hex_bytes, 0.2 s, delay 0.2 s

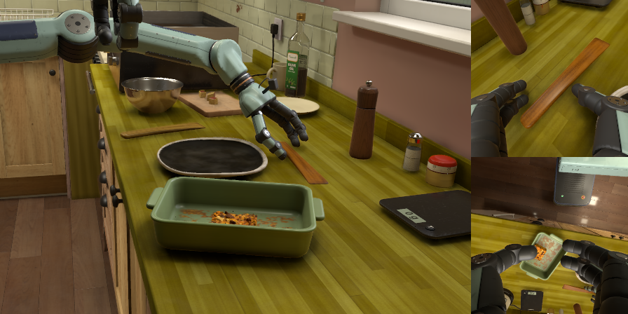R -169 137 866, 0 100 0, -39 0 92, 40, tips 0 -32 158, 15 30 160, -15 30 160. L 153 445 1368, 64 71 -28, -48 9 -87, 83, tips 0 54 177, 15 -52 178, -15 -52 178. Camera 471, 1 33 94, 100 -4 0

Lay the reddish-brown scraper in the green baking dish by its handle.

800800800800800800BC68008008008008008008008008008187F57FF9037D96ED713800800800800800800800800800
